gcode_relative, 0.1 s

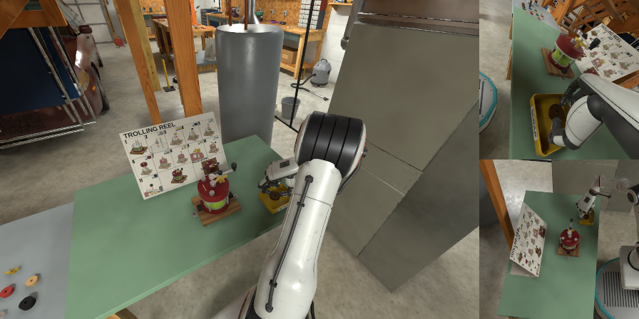R 422 -356 29, 1 3 -100, 68 73 3, 20, tips 24 37 155, 24 94 157, 9 64 90, -15 61 80, -31 59 73. Base. Camera 12 106 722, 64 -43 -63, -56 -83 0

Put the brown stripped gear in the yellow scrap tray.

G91 G1 X0.0 Y-0.2 Z-5.5 A0.0 B0.0 C0.0 S5.6
M100 (middle) 0.0 0.2 -1.2
